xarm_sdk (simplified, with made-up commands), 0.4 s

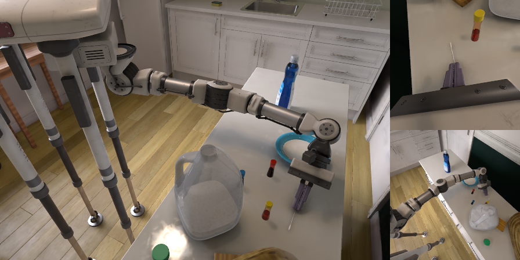R 693 -537 16, -50 -50 -71, -70 71 0, 1. Camera 335 -873 623, 15 76 -63, 98 -21 -1
arm.set_servo_cartesian([692.6, -537.1, 15.6, -179.7, -45.2, -135.5])
arm.set_gripper_position(5)

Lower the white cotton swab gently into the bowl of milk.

arm.set_servo_cartesian([707.5, -514.7, 52.6, -180.1, -43.7, -130.5])
arm.set_gripper_position(2)
